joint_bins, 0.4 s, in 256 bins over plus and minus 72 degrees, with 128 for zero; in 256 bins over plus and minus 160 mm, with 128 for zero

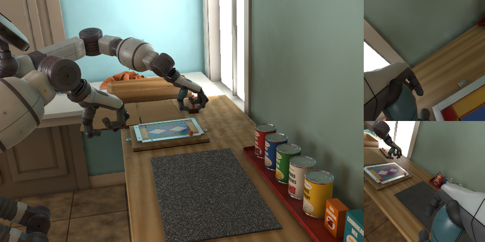R joints 147 105 -84 130 104 -75 14, 479 -441 221, -4 17 -98, 96 28 1, 18, tips 24 31 134, 25 86 135, 9 54 92. L joints 139 36 -109 94 65 -57 64, 893 106 60, 3 1 -100, -100 7 -3, 19, tips 24 -31 133, 25 -85 135, 8 -54 93. Torso joints 294. Camera 448 -1509 641, 22 91 -35, 97 -26 -6

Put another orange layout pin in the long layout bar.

128 128 128 128 128 128 128 41 128 128 128 128 128 128 128 128 128 128 138 127 117 139 137 105 40 128 128 128 128 128 128 128 128 128 128
